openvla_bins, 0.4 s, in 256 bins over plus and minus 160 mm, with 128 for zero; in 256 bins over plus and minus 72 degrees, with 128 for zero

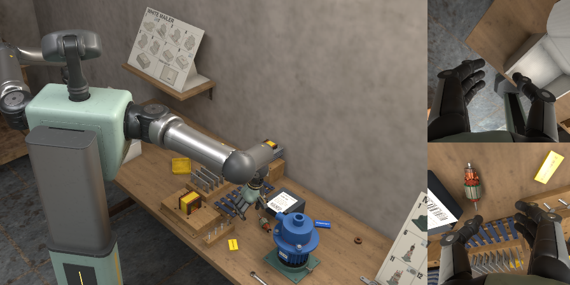R 140 265 1821, -9 74 67, -87 28 -41, 58, tips 0 -39 145, 23 37 147, 0 37 146, -23 37 147. L -649 -139 2228, 1 78 63, 100 6 -8, 50, tips 0 35 145, 23 -32 146, 0 -33 147, -23 -33 147. Base. Camera 2160, 2 -81 -58

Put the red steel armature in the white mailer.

135 148 123 128 138 137 118 128 128 128 128 128 128 128 128 128 128 128 128 128 128 128 128 128 128 102 128 128 128 128 128 128 128 128 128 128 128 128 128 128 128
